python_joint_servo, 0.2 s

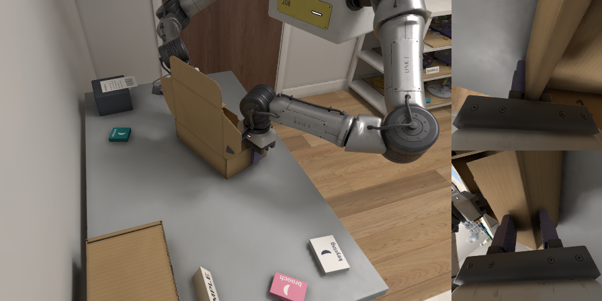R joints 50 38 -70 109 81 -57 56, 442 -39 82, -4 68 -74, 4 -73 -68, 38. L joints 47 44 -71 116 57 -91 70, 414 184 25, 0 0 -100, 6 -100 0, 9. Torso joints 403. Base. Camera 884 670 633, -46 -60 -66, -80 60 1
right.servo_j([0.866, 0.655, -1.222, 1.904, 1.418, -0.992, 0.972])
right.gripper.move(0.038)
left.servo_j([0.812, 0.763, -1.242, 2.016, 0.999, -1.591, 1.215])
left.gripper.move(0.009)
torso.move(0.403)
base.move(0.000, 0.000, 0.000)

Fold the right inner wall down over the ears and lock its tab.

right.servo_j([0.907, 0.639, -1.270, 1.949, 1.317, -1.083, 1.098])
left.servo_j([0.810, 0.761, -1.242, 2.015, 0.999, -1.588, 1.220])
left.gripper.move(0.004)
